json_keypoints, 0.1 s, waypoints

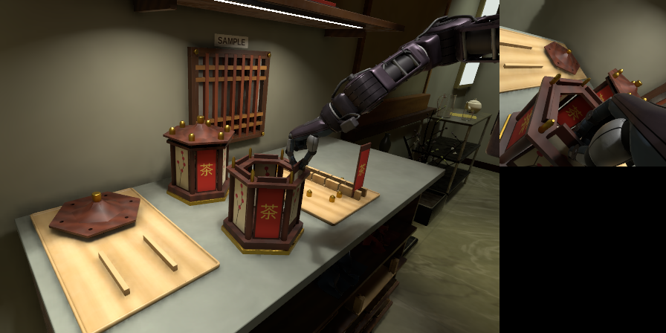R 451 36 209, 8 0 -100, 82 57 6, 0, tips 13 32 104, 20 46 105, 5 44 105, -9 36 47, -18 35 43. Base. Camera -11 465 446, 78 -50 -37, -52 -85 6
{"arm": {"points": [441.6, 35.9, 328.2, 442.6, 30.0, 207.9, 459.1, 41.7, 209.2], "thumb": [12.8, 31.9, 104.5], "index": [19.5, 45.7, 105.2], "middle": [5.4, 43.9, 105.4], "ring": [-8.7, 35.8, 46.9], "little": [-18.3, 35.0, 43.1]}, "base": [0.0, 0.0, 0.000]}

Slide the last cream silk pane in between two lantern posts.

{"arm": {"points": [443.2, 34.9, 318.3, 442.8, 29.9, 198.0, 459.2, 41.3, 199.1], "thumb": [13.7, 46.2, 99.4], "index": [18.5, 40.1, 103.3], "middle": [4.5, 35.4, 101.3], "ring": [-8.8, 36.0, 46.5], "little": [-17.8, 34.5, 43.1]}, "base": [0.2, -0.4, 0.000]}
